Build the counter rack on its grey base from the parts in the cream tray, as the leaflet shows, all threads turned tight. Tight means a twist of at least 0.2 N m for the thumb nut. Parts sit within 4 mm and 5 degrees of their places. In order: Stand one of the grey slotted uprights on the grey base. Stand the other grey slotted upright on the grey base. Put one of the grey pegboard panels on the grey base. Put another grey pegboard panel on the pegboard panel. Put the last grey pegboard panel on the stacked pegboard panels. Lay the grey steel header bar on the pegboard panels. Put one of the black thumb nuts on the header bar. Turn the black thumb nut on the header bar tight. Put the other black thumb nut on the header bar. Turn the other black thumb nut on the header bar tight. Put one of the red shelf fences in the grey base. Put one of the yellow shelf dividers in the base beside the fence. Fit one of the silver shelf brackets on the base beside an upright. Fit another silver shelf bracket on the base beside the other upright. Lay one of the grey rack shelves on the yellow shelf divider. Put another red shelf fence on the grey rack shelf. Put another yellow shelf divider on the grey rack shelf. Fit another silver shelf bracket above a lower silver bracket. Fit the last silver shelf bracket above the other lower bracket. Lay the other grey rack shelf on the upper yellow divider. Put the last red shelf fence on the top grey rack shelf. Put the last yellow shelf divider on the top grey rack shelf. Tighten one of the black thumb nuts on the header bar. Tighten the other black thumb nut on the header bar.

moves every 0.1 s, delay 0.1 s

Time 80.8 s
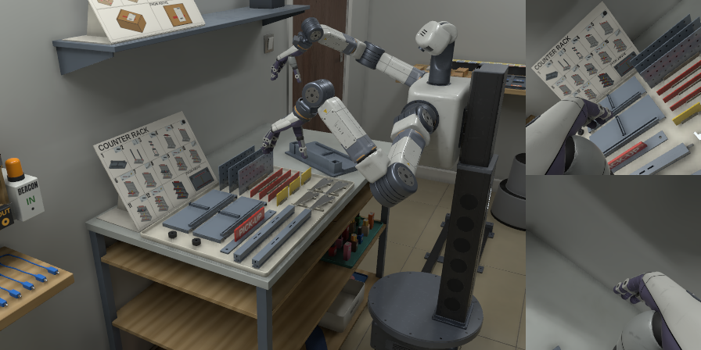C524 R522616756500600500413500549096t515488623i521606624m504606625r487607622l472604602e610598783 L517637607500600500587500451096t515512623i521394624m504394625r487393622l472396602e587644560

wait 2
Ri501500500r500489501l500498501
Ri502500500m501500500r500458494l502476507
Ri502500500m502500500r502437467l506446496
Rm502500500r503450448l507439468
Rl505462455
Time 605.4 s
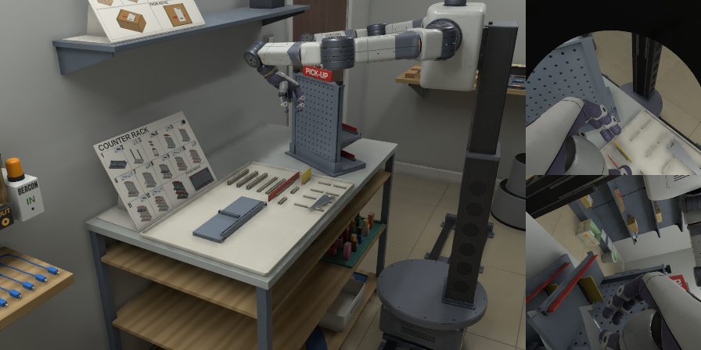C524 R552630777470584456566486427013t515533625i523561625m506561625r490540566l478539560e626584823 L525626677514590459420486442039t515480624i523426625m506426626r490460566l479461560e557569635

L511535477510517494500
L511535478510517494500
L512535477510517495500
L512535477510518496500
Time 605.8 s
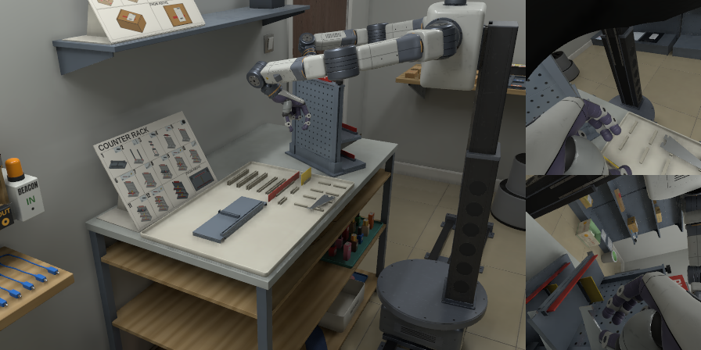C524 R552630777470584456566486427013t515533625i523561625m506561625r490540566l478539560e626584823 L529640668514594468408500462039t515480624i523426625m506426626r490460566l479461560e559575630

L513535478510518497500
L513535478510518497500
L513534478509517497500e508509487
L513534476509518498500e507507487
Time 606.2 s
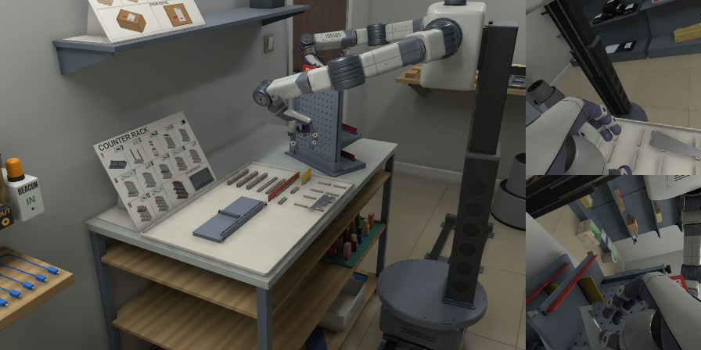C524 R552630776470584456566486427013t515533625i523561625m506561625r490540566l478539560e626584823 L534654659511597478401508486039t515480624i523426625m506426626r490460566l479461560e562581625

L513534477509518499500
L513534476509518500500
L513534476509519501500
L513533475509519502500
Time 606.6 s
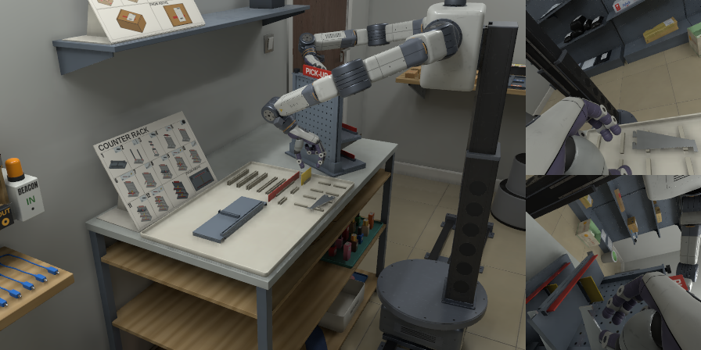C524 R552630777470584456566486427013t515533625i523561625m506561625r490540566l478539560e626584823 L539667650508599487401510512039t515480624i523426625m506426626r490460566l479461560e565585620

L513532476508518502500
L512530476507517503500
L511526479506516503500
L509522482504514503500
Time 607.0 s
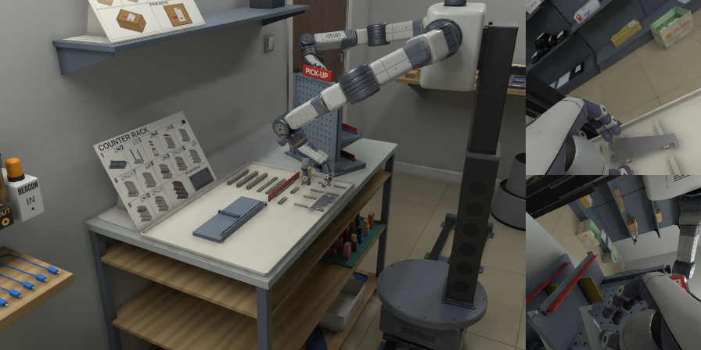C524 R552630777470584456566486427013t515533625i523561625m506561625r490540566l478539560e626584823 L545681640502600497408503539039t515480624i523426625m506426626r490460566l479461560e570588612

L506516486503510502500
L504511491502506501500
L502505496501503501500
L501502498e499497500
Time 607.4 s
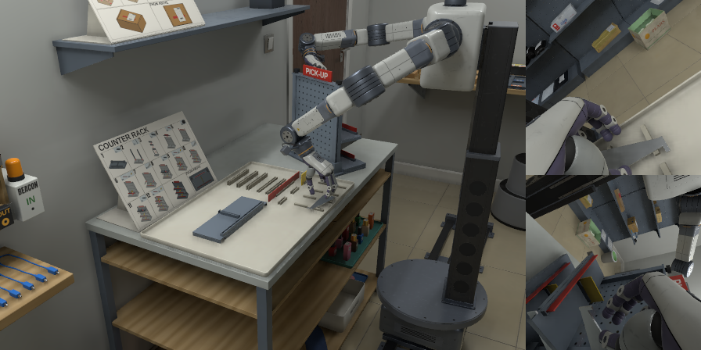C524 R552630776470584456566486427013t515533625i523561625m506561625r490540566l478539560e626584823 L546686636501600500412500548039t515480624i523426625m506426626r490460566l479461560e572589609

hold
hold
hold
L499503500
L499507500
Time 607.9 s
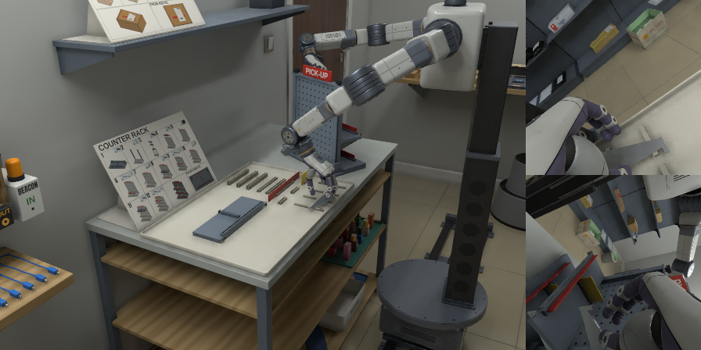C524 R552630777470584456566486427013t515533625i523561625m506561625r490540566l478539560e626584823 L546686636500600500413500549039t515480624i523426625m506426626r490460566l479461560e572588609

L499511500500501500500
L499514500
L500514500
L500513500
